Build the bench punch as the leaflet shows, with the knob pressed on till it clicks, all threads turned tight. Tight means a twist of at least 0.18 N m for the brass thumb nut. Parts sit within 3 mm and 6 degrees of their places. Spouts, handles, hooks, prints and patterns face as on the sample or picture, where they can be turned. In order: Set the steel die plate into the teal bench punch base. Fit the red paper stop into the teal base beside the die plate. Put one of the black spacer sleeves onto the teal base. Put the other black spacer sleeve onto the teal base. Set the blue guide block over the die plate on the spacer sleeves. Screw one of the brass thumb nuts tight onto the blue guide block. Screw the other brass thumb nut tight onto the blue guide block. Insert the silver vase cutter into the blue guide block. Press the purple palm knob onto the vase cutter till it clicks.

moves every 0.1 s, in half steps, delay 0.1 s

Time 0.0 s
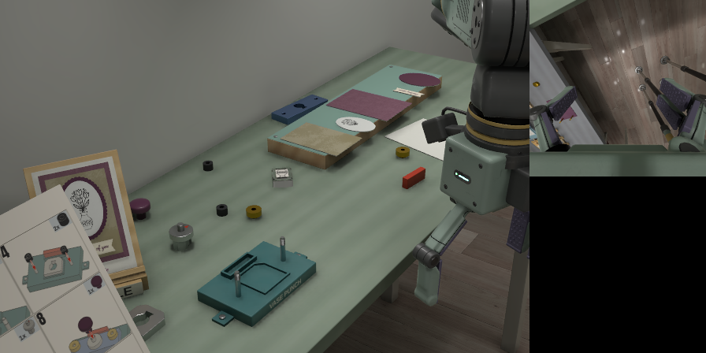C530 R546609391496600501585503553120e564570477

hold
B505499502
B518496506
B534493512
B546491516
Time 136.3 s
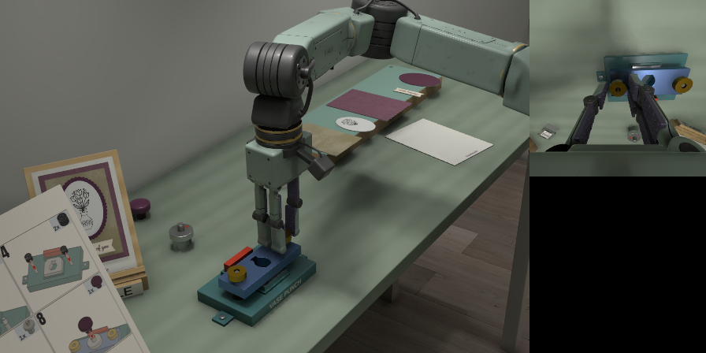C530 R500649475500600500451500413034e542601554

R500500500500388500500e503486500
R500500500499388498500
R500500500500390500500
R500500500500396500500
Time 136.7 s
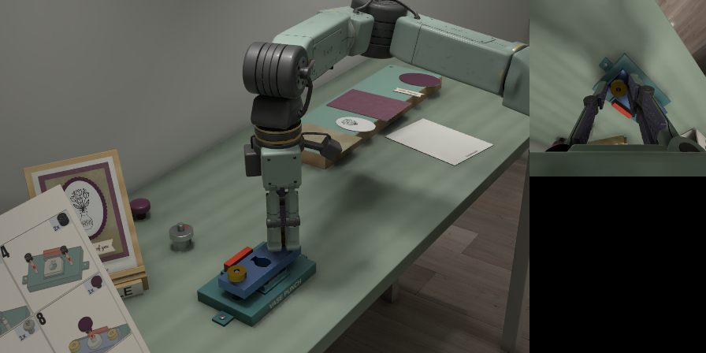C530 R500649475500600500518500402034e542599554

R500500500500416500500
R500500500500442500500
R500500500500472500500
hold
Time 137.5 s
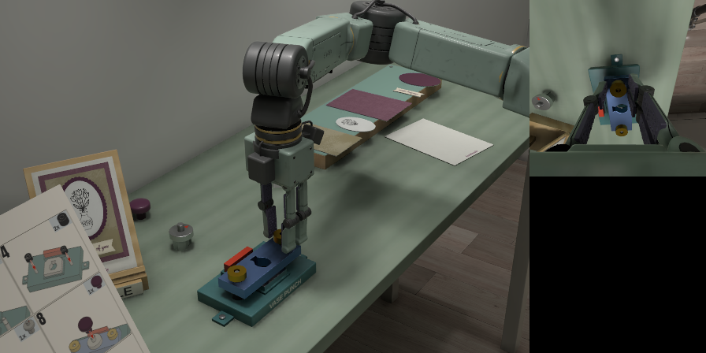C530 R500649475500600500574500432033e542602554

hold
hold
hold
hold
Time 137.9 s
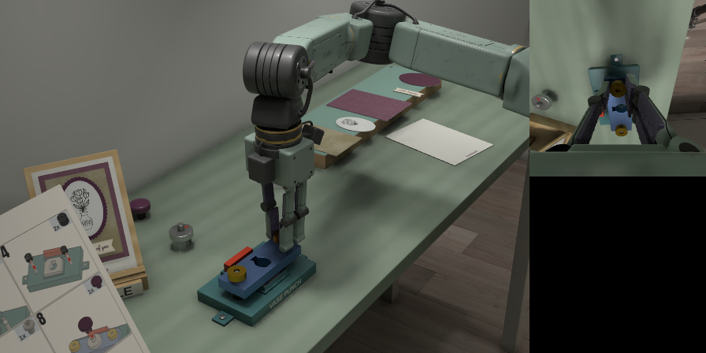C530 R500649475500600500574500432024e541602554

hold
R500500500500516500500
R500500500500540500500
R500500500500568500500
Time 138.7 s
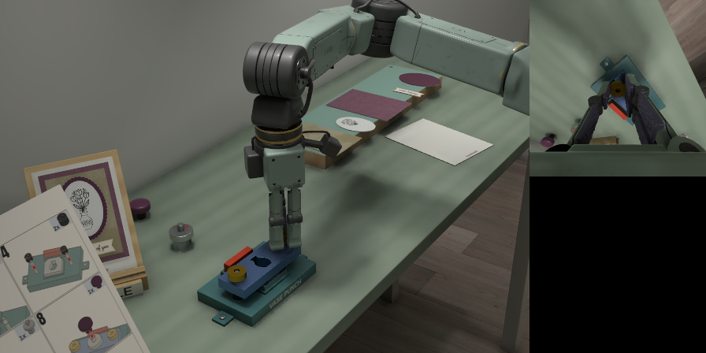C530 R500649475500600500500500400023e542598554

R498500501500614500500
R498500501500612500500
R498500501500610500500
R498500501501612502500
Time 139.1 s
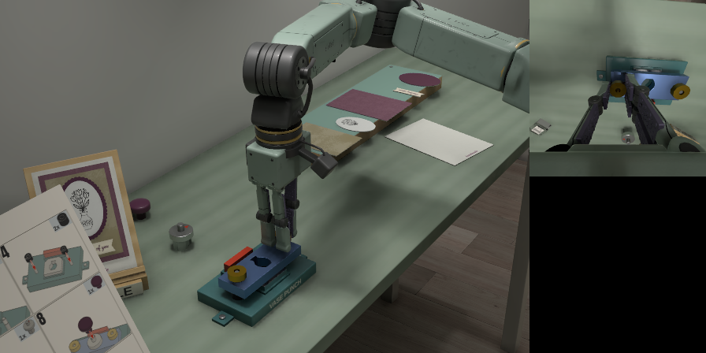C530 R500649475500600500429500430023e543593554

R498500501501614502500
R498500501500610500500
R498500501500612500500
R500500503503610500500
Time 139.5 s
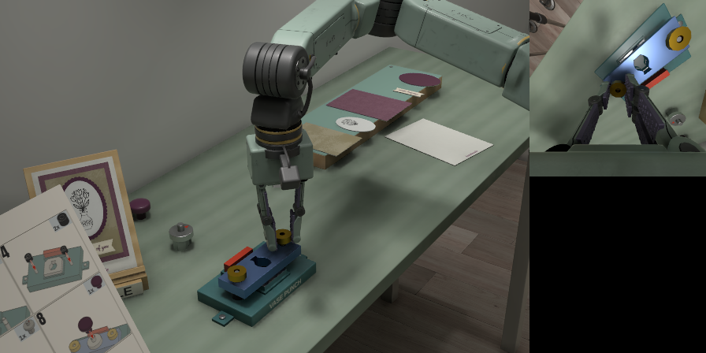C530 R500649474500600500400500502023e544588553

R500500503502614499500
R500500503500610500500
R500500503501612502500
R500500503502612499500e505476494
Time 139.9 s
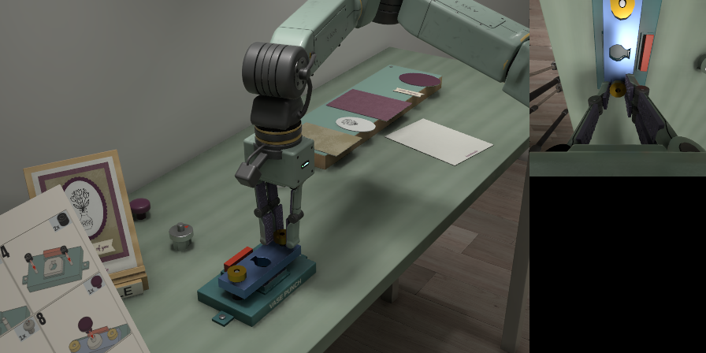C530 R500649474500600500425500566023e546583553

R500500503502612499500e498504501
R500500503503610500500
R500500503500610500500e503488498
R501500502500614500500e498508501
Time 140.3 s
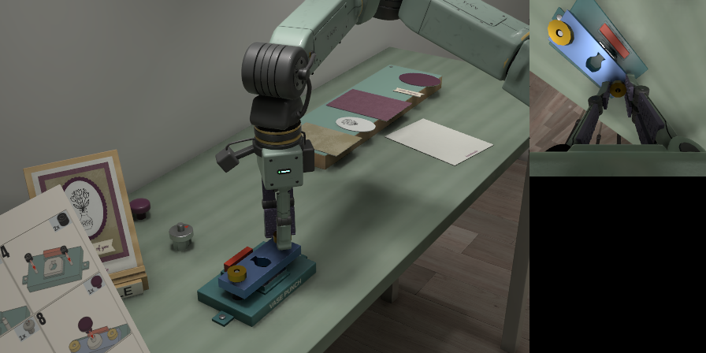C530 R500649475500600500505500600023e546580552

R501500502502614499500
R501500502502610499500e499500498
R501500502502612499500e498506501
R501500502502610499500
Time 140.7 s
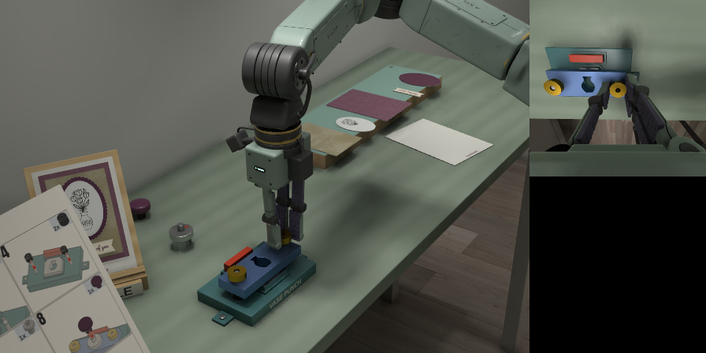C530 R500649475500600500575500566023e546582552

R501500502502612499500
R501500502502602499500e504476492
R501500502502588499500
R500500500502558499500
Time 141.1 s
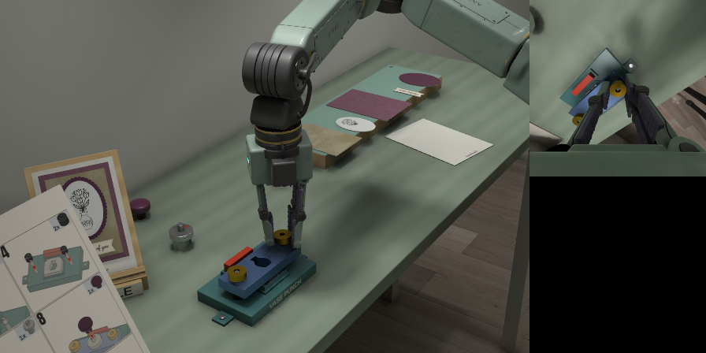C530 R500649475500600500600500501023e547578551

R500500500502528499500
R500500500500508500500
hold
hold
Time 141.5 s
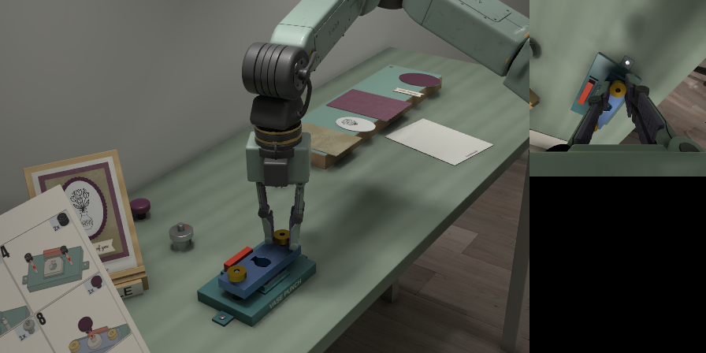C530 R500649475500600500599500488023e547576551

R500500500500500500510
hold
hold
hold
hold
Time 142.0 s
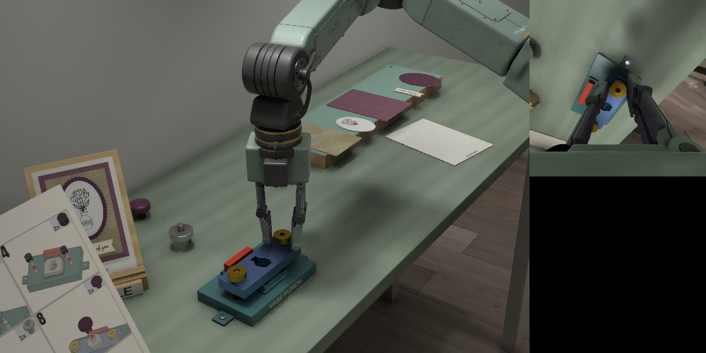C530 R500649475500600500599500488033e547576551

hold
R500500500500486500500
R500500500500460500500
R500500500500432500500
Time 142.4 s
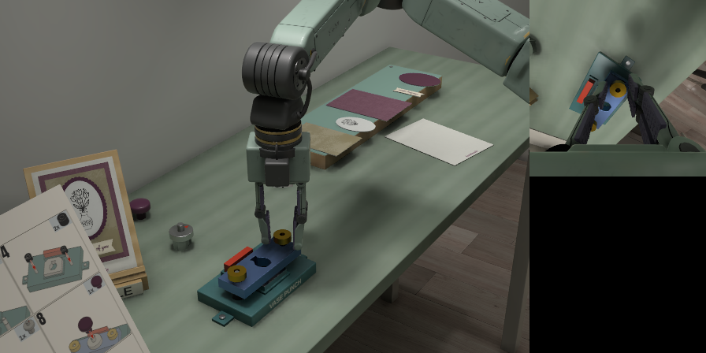C530 R500649475500600500600500501034e547577551

R500500500500408500500
R500500500500394500500
R500500500500390500500
R500500500502388499500
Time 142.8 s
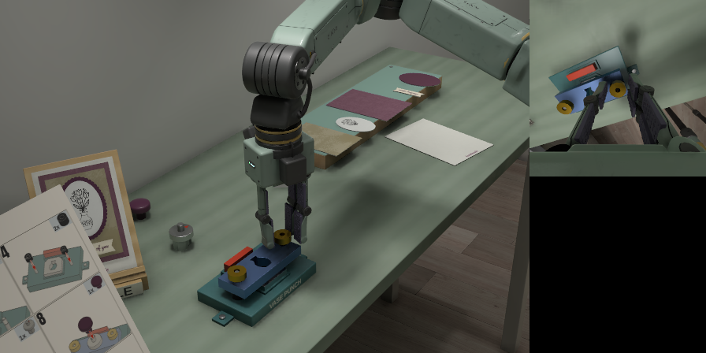C530 R500649475500600500582500557034e546581552

R500500500500388500500
R500500500500390500500e492536506
R500502500500388500500
R500502500500388500500
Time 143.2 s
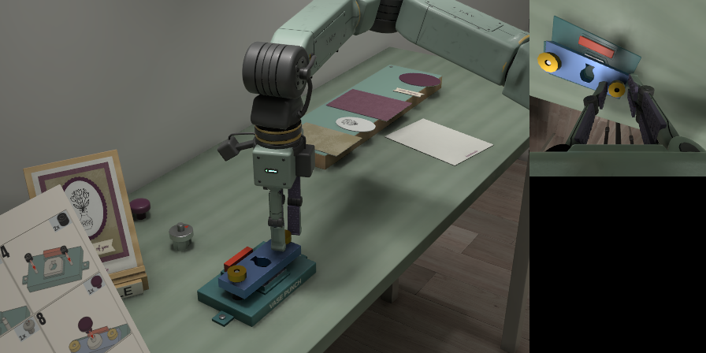C530 R500649475500600500517500599034e545587553

R500500500500388500500
R500500500500390500500
R502500499502388499500
R500500500502390499500
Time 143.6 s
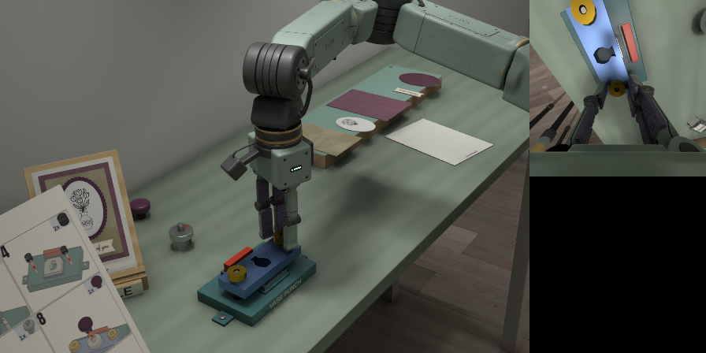C530 R500649475500600500441500580034e543593554

R500500500500390500500
R500500500499390498500e494526499
R500500500499388498500
R500500500500390500500
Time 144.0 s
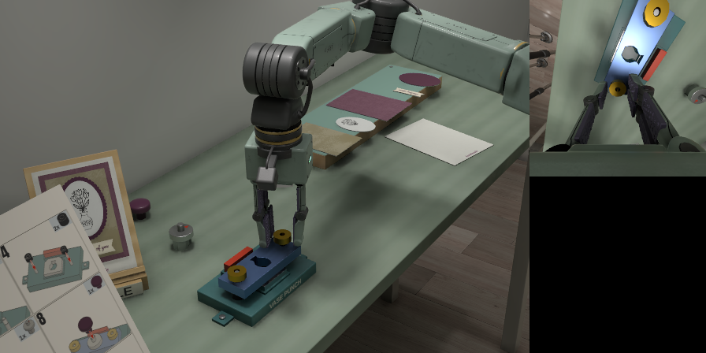C530 R500649475501600500400501504034e542599554

R500500500500390500500
R500500500500390500500
R500500500500388500500
R500500500500388500500e502486499
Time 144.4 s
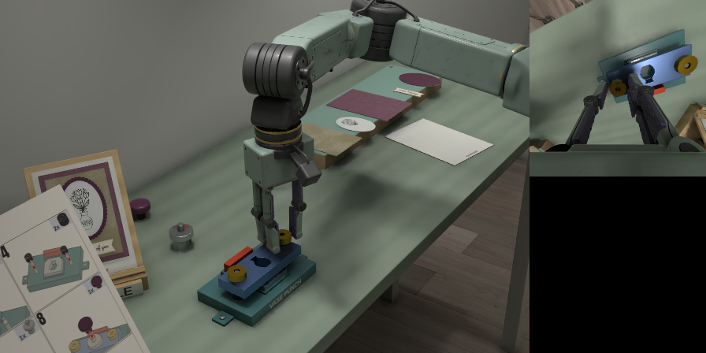C530 R500649475500600500426500432034e542602554

R500500500500388500500
R500500500500390500500
R500502500500390500500
R500500500500390500500
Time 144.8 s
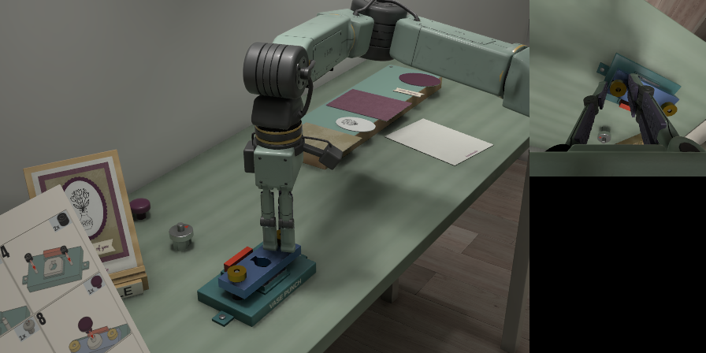C530 R500649475500600500487500401034e542601554

R500500500500388500500
R500500500500398500500
R500500500502414499500
R500500500502442499500
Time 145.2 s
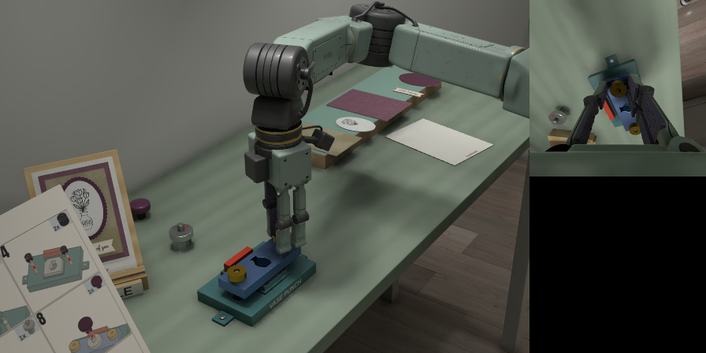C530 R500649475500600500563500423034e541604553

R500500500500472500500
hold
hold
R500500500500502500481
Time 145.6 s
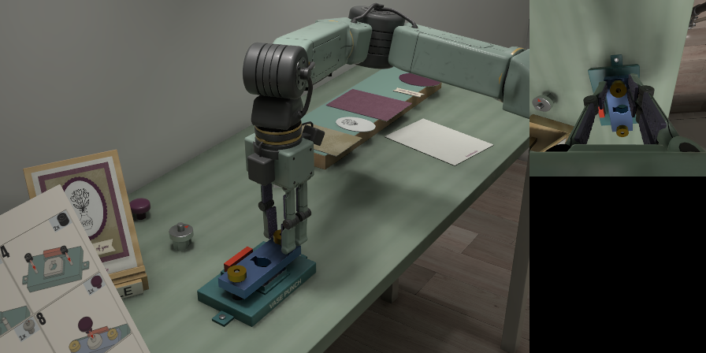C530 R500649475500600500572500431034e541604553

hold
R500500500500500500500
hold
hold
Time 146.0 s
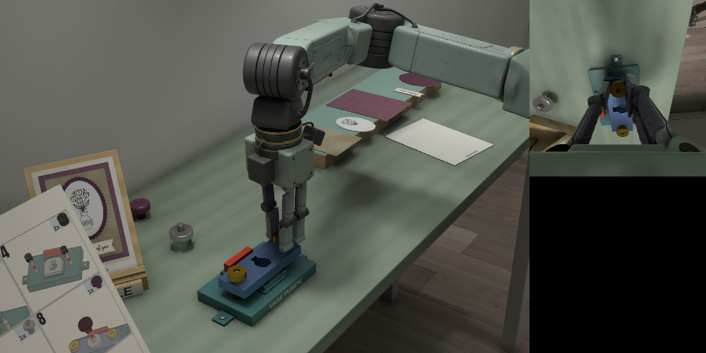C530 R500649475500600500572500431024e541604553

hold
hold
hold
R500500500500514500500
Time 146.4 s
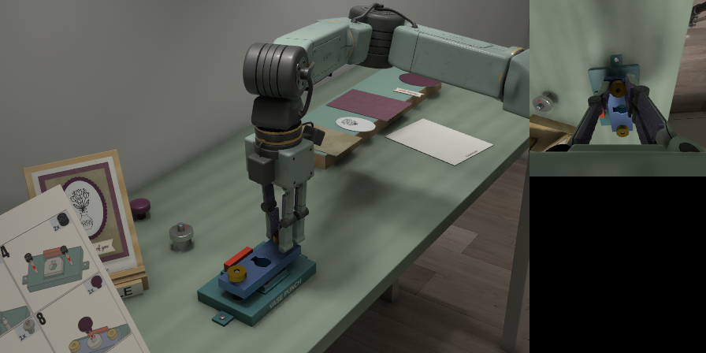C530 R500649475500600500572500431024e541604553

R500500500500540500500
R499500498500568500500e506464501
R499500498500594500500e508450501
R500500500500608500500
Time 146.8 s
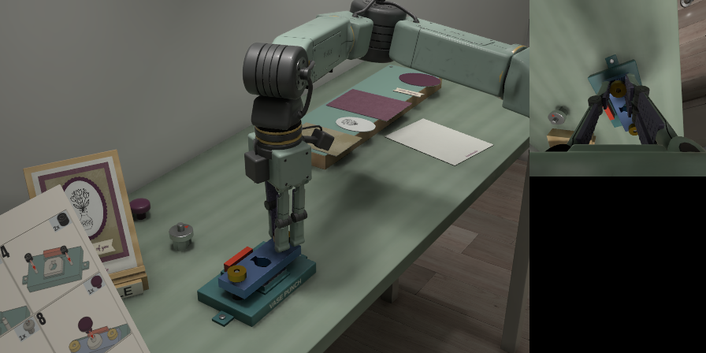C530 R500649475500600500545500411024e542601554

R498500501500610500500
R498500501500610500500
R497500500501614502500
R497500500501614502500
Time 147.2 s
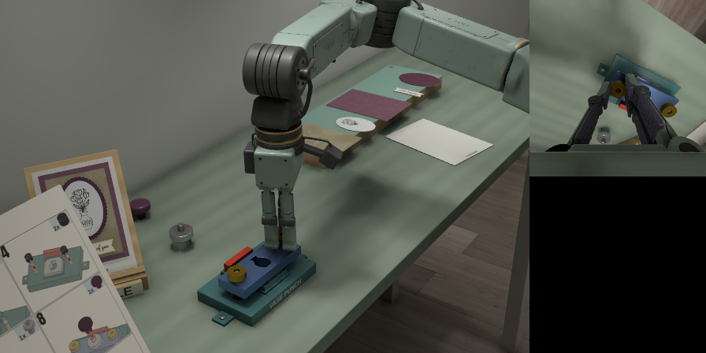C530 R500649475500600500459500409024e543593554

R498500501501612502500
R498500501501614502500
R497500502501612502500e502490499
R497500502500614500500
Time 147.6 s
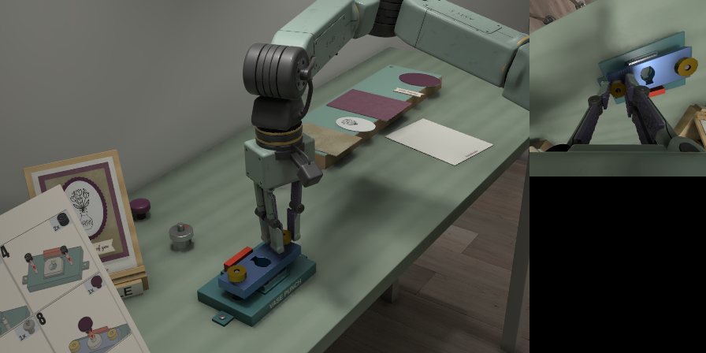C530 R500649475500600500410500456024e544589553

R497500502501612502500
R498500504503612500500
R498500504503612500500
R500500503503614500500
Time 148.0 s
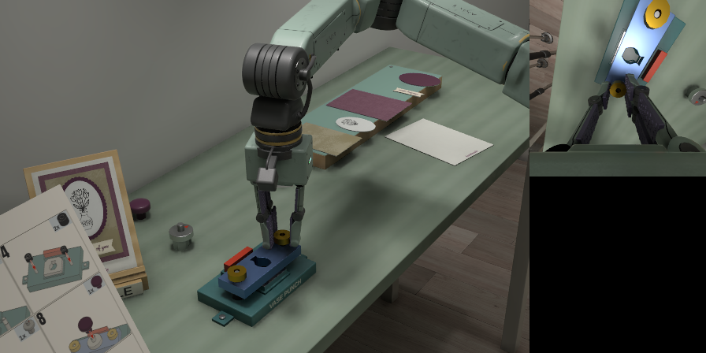C530 R500649474500600500410500543024e545584553

R500500503500612500500
R500500503500612500500e505482497
R501500504502612499500e502490496
R501500504502612499500e497512502
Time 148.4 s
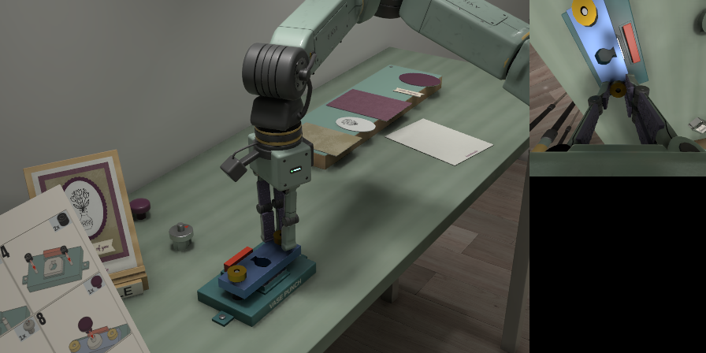C530 R500649474500600500458500591024e546581552

R501500504502612499500e498508501
R502500503502612499500e497504500
R501500502502612499500e497506500
R501500502502610499500
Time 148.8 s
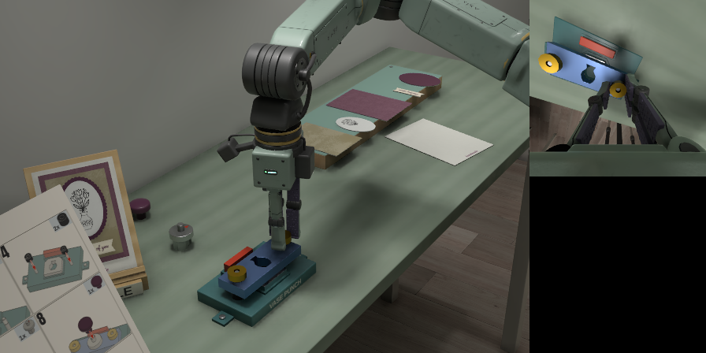C530 R500649475500600500536500593024e546581552

R501500502502612499500e500494497
R501500502502612499500e498504501
R501500502500612500500
R501500502500604500500e504484495
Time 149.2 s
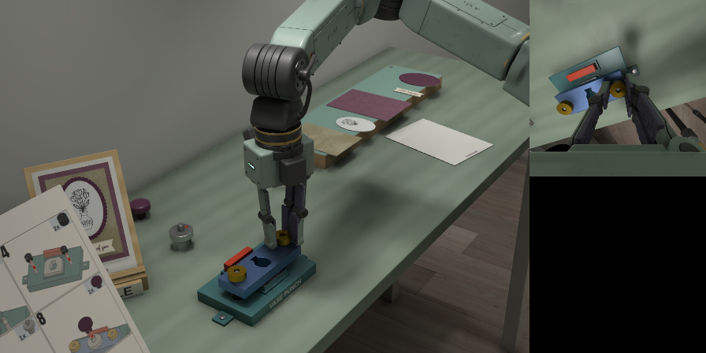C530 R500649475500600500595500530024e546581552

R501500502502586499500
R500500500500558500500
R500500500500526500500
hold
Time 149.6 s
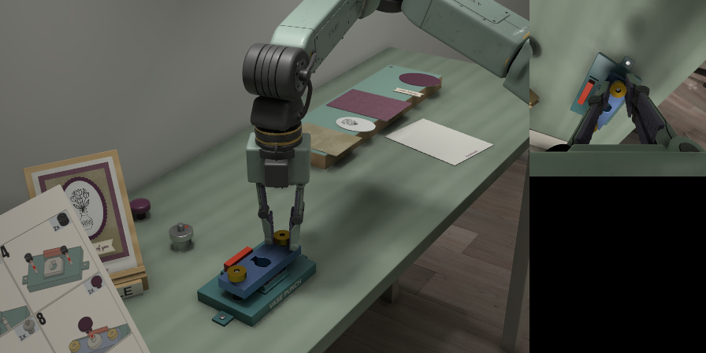C530 R500649475500600500599500487024e547578551

hold
R500500500500500500510
hold
hold
hold
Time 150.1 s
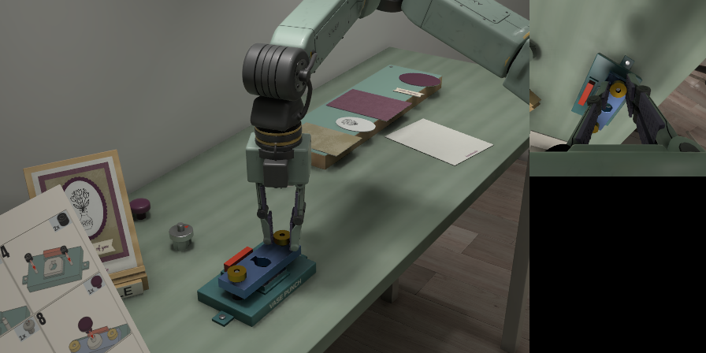C530 R500649475500600500599500486033e547578551

R500500500500496500500
R500500500500474500500
R500500500500446500500
R500500500500418500500
